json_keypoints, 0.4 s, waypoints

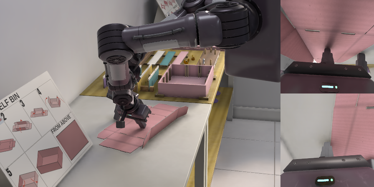R 612 -20 15, 32 1 -95, -94 -12 -32, 0. L 480 7 17, 0 -59 -81, 100 -1 1, 0. Base. Camera -357 1352 750, 50 -79 -36, -85 -52 -4
{"right": {"points": [574.3, -20.6, 128.4, 621.8, -18.5, 17.8, 603.0, -21.0, 11.5]}, "left": {"points": [480.0, 77.4, 113.9, 490.5, 6.4, 17.2, 470.5, 6.6, 17.0]}, "base": [0.0, 0.0, 0.000]}

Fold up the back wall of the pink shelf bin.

{"right": {"points": [571.0, -34.4, 130.6, 616.2, -19.9, 19.9, 596.2, -22.5, 13.4]}, "left": {"points": [479.7, 79.7, 105.5, 490.4, 10.9, 7.1, 469.2, 11.0, 7.1]}, "base": [0.1, 0.1, 0.001]}
